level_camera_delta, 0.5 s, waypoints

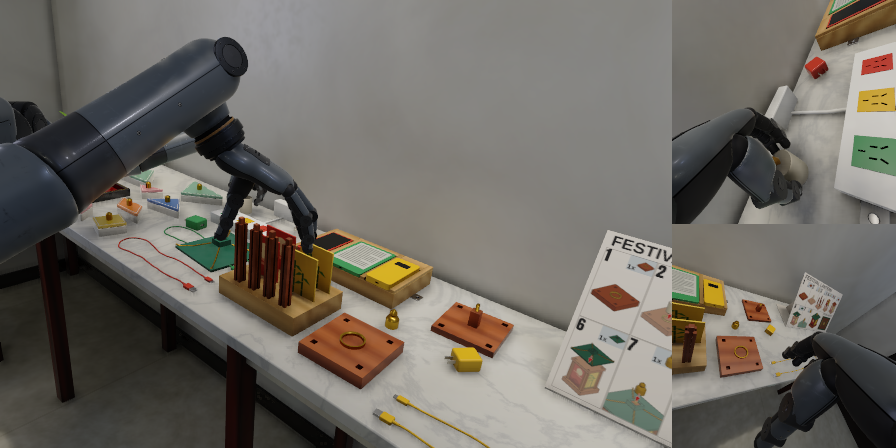R -75 270 626, 0 100 0, 99 0 12, 96, tips 17 -13 122, 29 106 124, 6 107 125, -18 107 121. L -229 494 1396, -1 100 -1, -99 -1 -12, 46, tips 16 -16 123, 26 -79 125, 6 -79 124, -13 -40 67. Base. Camera 537, 4 36 93, 99 -10 0

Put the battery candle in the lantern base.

R500500500 L500500500500500500485t500493500i500510500m500508500r500500500
